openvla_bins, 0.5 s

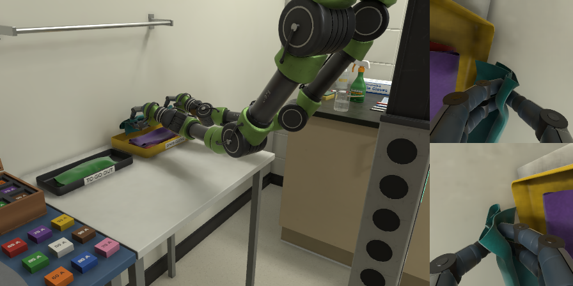R -216 -140 1561, -76 18 63, 21 98 -3, 0, tips 0 -8 141, 12 4 144, -12 4 143. L -320 -88 1421, -76 18 63, -42 -87 -26, 0, tips 0 8 146, 12 -4 147, -12 -4 147. Base. Camera 549, 2 -93 -37

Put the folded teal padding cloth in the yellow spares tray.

138 146 128 118 134 109 0 128 128 128 128 128 128 128 128 128 138 147 127 112 135 113 0 128 128 128 128 128 128 128 128 128 128 128 128
